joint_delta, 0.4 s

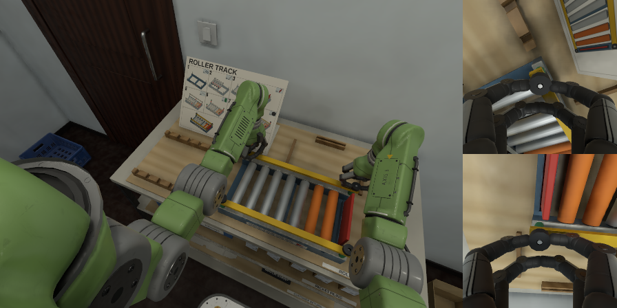R joints -1 23 31 56 133 132 35, 628 -186 973, 9 2 -100, -13 99 1, 22, tips 17 -18 131, 18 19 130, -18 6 130, -18 -4 130. L joints -1 19 47 39 134 135 -77, 600 173 972, -4 -8 -100, 88 -47 0, 21, tips 17 18 130, 18 -19 130, -18 -5 130, -18 5 130. Torso joints 795. Base. Head 24 52. Camera 105 30 1635, 56 25 -79, 41 -91 0

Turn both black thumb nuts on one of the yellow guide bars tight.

R497511473523468511722485t502516491i500476486m500477483r500523483 L500498502500498501499485t501483490i500523486m500522484r500477483 B500500500
